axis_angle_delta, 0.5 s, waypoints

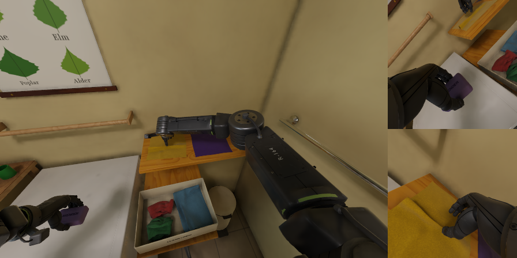R 678 -72 297, 8 -1 -100, 98 -16 8, 33, tips 12 16 104, 18 62 105, 4 63 105, -11 63 102, -23 65 92. L 423 268 296, -1 0 -100, -97 25 0, 45, tips 13 -13 105, 17 -74 107, 3 -68 106, -10 -68 102, -23 -70 92. Base. Head -20 35. Camera 137 -29 751, 76 -28 -58, -34 -94 0

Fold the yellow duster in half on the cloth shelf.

right position: -0.4 0.1 -0.7; rotation: -0.16 -0.99 -0.05 0.2; gripper: 4.9; thumb: 0.0 -0.8 0.0; index: 0.0 0.8 0.0; middle: 0.0 0.8 0.0; ring: 0.0 0.8 0.0; little: 0.0 0.8 0.0
left position: 0.0 0.0 0.0; rotation: 0.35 -0.94 0.03 0.1; gripper: 3.0; thumb: -0.1 -1.6 -0.3; index: 0.0 0.0 0.0; middle: 0.1 1.4 -0.4; ring: 0.0 0.2 0.0; little: 0.0 -0.1 0.0
base: 0.0 0.0 0.0
